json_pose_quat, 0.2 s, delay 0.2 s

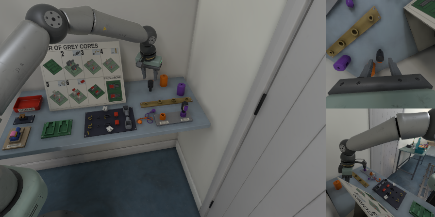R 672 -328 86, 19 -3 -98, 18 98 0, 44. Base. Camera -150 -444 617, 75 4 -66, 10 -99 5
{"arm": {"position": [0.672, -0.328, 0.086], "rotation": [0.099, 0.088, 0.991, -0.006], "gripper": 0.044}, "base": [0.000, 0.000, 0.000]}

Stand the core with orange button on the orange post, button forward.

{"arm": {"position": [0.673, -0.330, 0.078], "rotation": [0.099, 0.116, 0.988, -0.009]}}
